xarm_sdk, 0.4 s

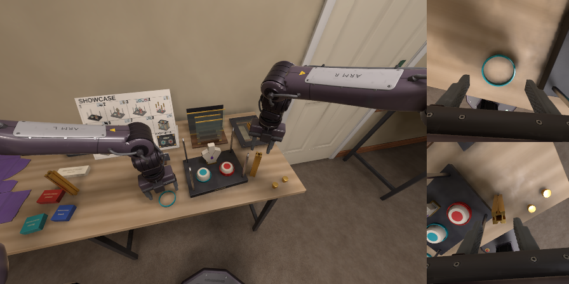R 553 -155 185, 0 0 -100, -24 -97 0, 48. L 415 212 67, 0 0 -100, 44 -90 1, 88. Base. Head 3 46. Camera 137 6 641, 70 4 -72, 5 -100 0
right.set_servo_cartesian([553.5, -154.8, 184.9, -179.8, 0.2, -14.1])
right.set_gripper_position(371)
left.set_servo_cartesian([415.3, 211.8, 67.0, 179.7, 0.0, 26.0])
left.set_gripper_position(676)
base.move(0.0, 0.0, 0.0)
head.move(2.9, 45.7)

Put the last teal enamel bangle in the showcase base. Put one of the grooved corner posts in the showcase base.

right.set_servo_cartesian([554.1, -155.2, 184.6, -179.7, 0.2, -14.1])
left.set_servo_cartesian([414.5, 212.2, 63.2, 179.7, 0.1, 26.5])
base.move(0.0, 0.1, 0.0)
head.move(3.1, 45.7)
